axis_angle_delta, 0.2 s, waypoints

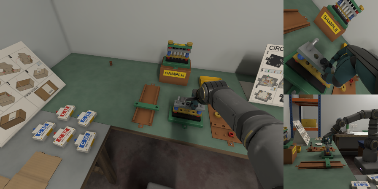R 471 51 893, 4 1 -100, 100 -1 4, 4, tips 14 27 90, 15 48 92, 5 38 53. Base. Camera 20 178 1346, 71 17 -69, 23 -97 0

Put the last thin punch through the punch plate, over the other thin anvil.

position: 0.0 0.0 0.0; gripper: 0.3; thumb: 0.0 -0.1 0.0; index: 0.0 -0.1 0.0; middle: 0.0 0.0 0.0
base: 0.0 0.0 0.0
